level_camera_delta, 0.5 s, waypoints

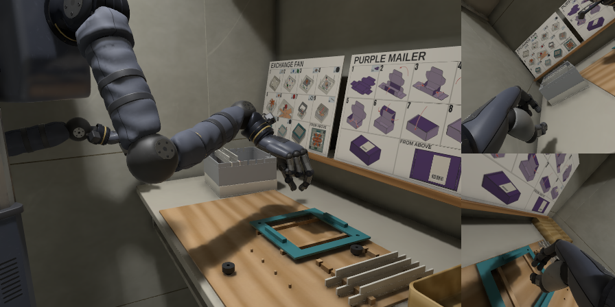R 155 268 830, 19 97 -13, 80 -23 -56, 10, tips 15 34 125, 23 60 126, 6 59 125, -10 40 66, -21 40 59. L -288 260 1144, 46 85 26, -74 53 -42, 12, tips 15 -28 124, 15 -66 125, 6 -44 74, -10 -40 66, -21 -40 59. Base. Camera 1189, -1 22 98, 100 3 0

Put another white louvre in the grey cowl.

R579523322498551499499t500500500i500500500m500500500r500500500l500500500 L500500500500500500499t500499500i500500500m500500500r500500500l500500500 B500500500
